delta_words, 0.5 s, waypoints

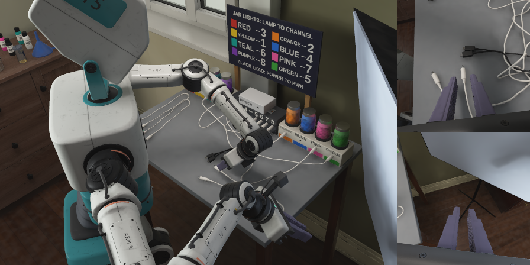R 188 849 632, 62 76 17, 27 0 -96, 17. L 7 966 1022, -40 78 48, 77 0 64, 26. Base. Camera 1801, -5 62 78, 100 9 0

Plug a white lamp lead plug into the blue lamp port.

R right 0 L left 20 down 37 away 24 cw 1
